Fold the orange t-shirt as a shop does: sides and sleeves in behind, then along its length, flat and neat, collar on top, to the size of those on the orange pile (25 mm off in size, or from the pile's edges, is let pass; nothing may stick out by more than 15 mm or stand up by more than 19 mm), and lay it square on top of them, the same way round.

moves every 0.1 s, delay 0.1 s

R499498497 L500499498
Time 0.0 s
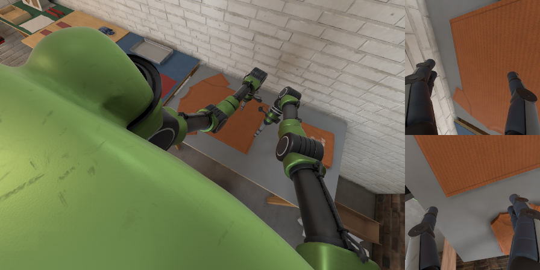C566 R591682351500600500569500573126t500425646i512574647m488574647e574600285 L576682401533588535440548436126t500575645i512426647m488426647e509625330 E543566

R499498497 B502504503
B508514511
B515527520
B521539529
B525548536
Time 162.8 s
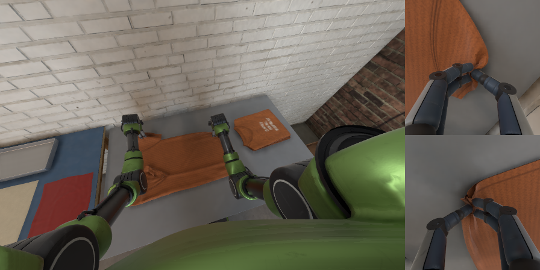C558 R521704382501600496508496400000t500491643i512508645m488508644e544653282 L396700375501600495449505586000t500506643i512493645m488493645e429641279 E485558

R501497498 L501494496
R501498498
hold
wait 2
L500496498
R501498498501500501500 L500492497
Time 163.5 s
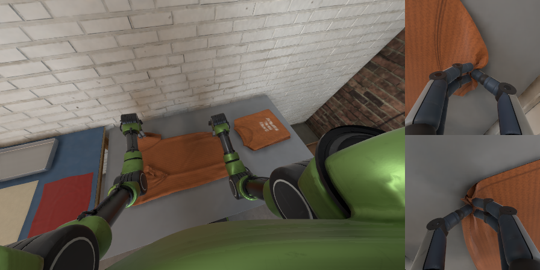C558 R521703381501600496508496400000t500491643i512508645m488508644e545653282 L396699374502600495449505586000t500506643i512493645m488493645e429641279 E485558

R501497497502500501500 L501487494501500501500
R501496496504500501500 L502483492502500501500
R502496495504499501500 L503479489503500501500
R502495495505499501500 L503476486503500501500
R502495494505500501500 L504476484503500501500
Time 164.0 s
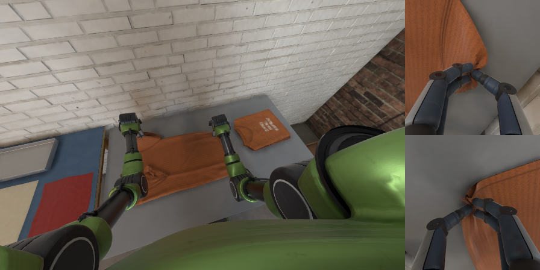C558 R521702380500600499508499400000t500491643i512508645m488508644e545653280 L396694372501600496449504586000t500506643i512493645m488493645e430643276 E485558

R502495494505500502500 L504477483503500501500
R502496494505500502500 L505479482503501501500
R503496493505500502500 L505480480503501501500
R503496493505501501500 L506481478504500501500
R503496492505501501500 L506482476504500501500
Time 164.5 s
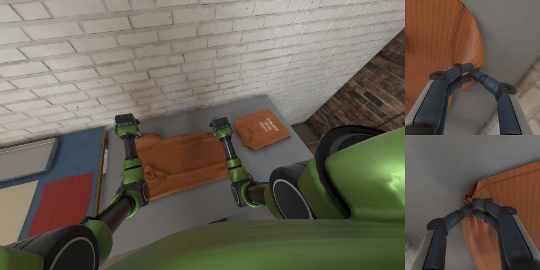C558 R522700379498600506508506401000t500491643i512508645m488508644e547655274 L398685366499600501449499586000t500506643i512493645m488493645e432647269 E485558

R503497491505501501500 L506483475505500501500
R504497491505501501500 L507484473505500501500
R504498491505501501500 L507487473505500501500
R504498491505501502500 L507489472505500501500
R503499491505501502500 L507491472505500502500
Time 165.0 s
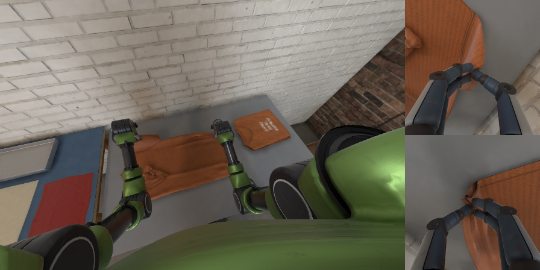C558 R523699376496599512507513401000t500491643i512508645m488508644e548655268 L400679357498600508449492586000t500506643i512493645m488493645e435651259 E485558

R503499491505501502500 L507492472505500502500
R503499491505500501500 L507493472505500502500t500492496
R503499491505500501500 L507494472505500501500
R503500491505501501500 L507495472506500501500
R503499491505501502500 L507496471506500501500
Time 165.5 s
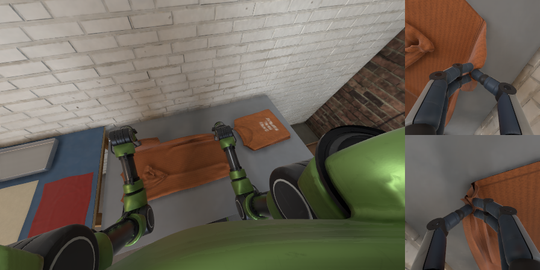C558 R524699373494598519506519402000t500491643i512508645m488508644e550656262 L403676346496599515450485585000t500506643i512493645m488493645e439654246 E485558

R503499491505501502500 L507497472505500502500
R503500492505501502500 L507497475505500502500
R502500493 L506498480
R502500495 L504499485503500501500
R501499497502500500500 L502500490
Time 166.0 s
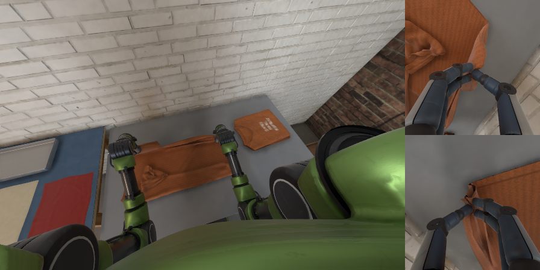C558 R525699370492596525504526403000t500492643i512508645m488508644e552656256 L405675337494597522450478584000t500506643i512493645m488493645e443656234 E485558

hold
hold
L501499498
hold
hold
hold
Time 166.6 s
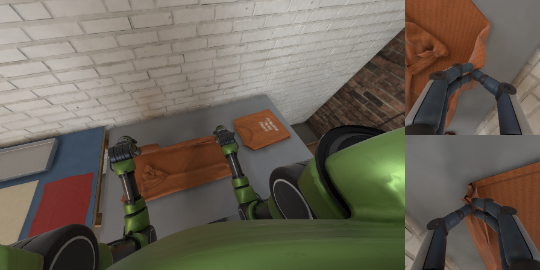C558 R525699370492596527504527404000t500492643i512508645m488508644e552656254 L406675335493597523450477584000t500506643i512493645m488493645e444656231 E485558

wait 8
R500500498 L501500496501500500500
R501500498 L502501493502499500500
R501500496502500501500 L503502487503499500500
R502500496503500501500 L505503482504499500500
R502500494504501501500 L506505477505499501500
R502500494504501501500 L508506475506499501500
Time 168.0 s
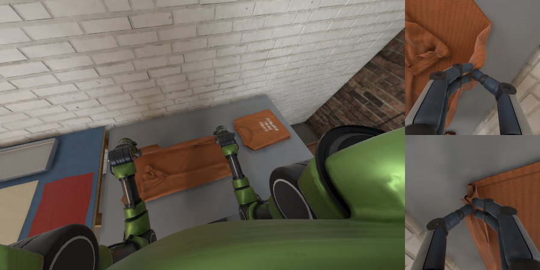C558 R526699369492596528504528404000t500492643i512508645m488508644e553656253 L407676332493596525450475583000t500506643i512493645m488493645e446656226 E485558

R502501494504501502500m500494499 L508508474506498501500
R502501494504501502500 L508509474507498501500
R502501494505501502500m500494498 L507511474507498501500
R502502494505501501500t500508497i500494498 L507512474507498501500
R502502493505501501500 L507513475507499501500
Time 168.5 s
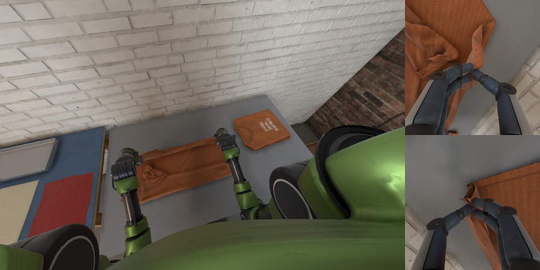C558 R526700368490594533501534406000t500492643i512508645m488507645e554655249 L409679323491594533448467579000t500506643i512493645m488493645e451654211 E485558

R502502494505501502500 L507514476507499501500
R502502494505501502500m500494498 L507516477507499501500
R502502494505501502500i500493497 L506518477507498501500
R502502494505501502500 L506520478507498501500
R502503494506501502500t500508496 L505521479507498502500
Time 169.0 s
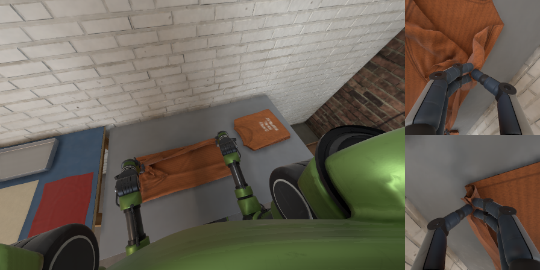C558 R527701366489591539499540408000t500492643i512508645m488507645e555654244 L412685314489590541447459575000t500506643i512493645m488493645e457648197 E485558

R502504494506501502500 L505522480507498502500
R503504494507501502500 L505521481507498501500
R503504494507501502500 L505521484507499501500
R503504495507501502500 L504519486507499501500
R502503496506501502500 L504516489
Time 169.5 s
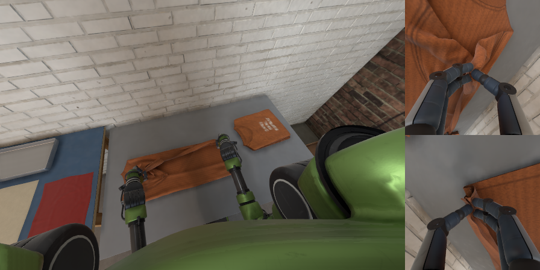C558 R528702364487587547497547412000t500492643i512508645m488507645e556653239 L414693307486586549446452569000t500506643i512493645m488493645e460643187 E485558

R501503496504501502500 L503512492504499501500
L502508495
hold
R500501499501500500500
hold
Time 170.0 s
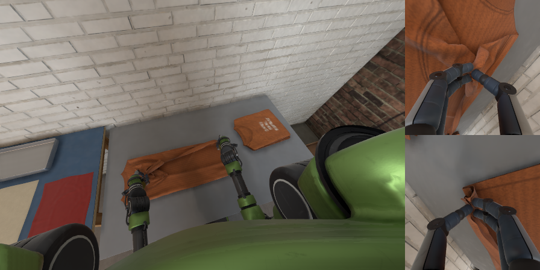C558 R528703363485584552495552415000t500492643i512508645m488507645e557653236 L415698304485583554446447566000t500506643i512493645m488493645e461641184 E485558

R500500500
hold
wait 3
R501500501
hold
hold
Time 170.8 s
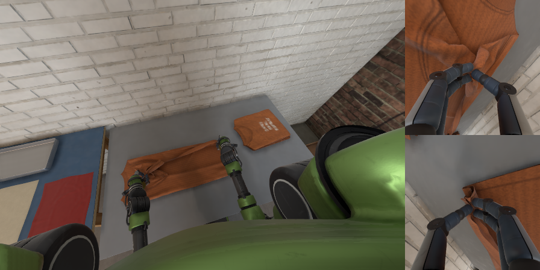C558 R528703363485584552495552415000t500492643i512508645m488507645e557653236 L415698304485583554446447566000t500506643i512493645m488493645e461641184 E485558

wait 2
L500500499
L501501498
R500500499 L501502496500501499500
R500501499 L501503495
L501504493499501499500
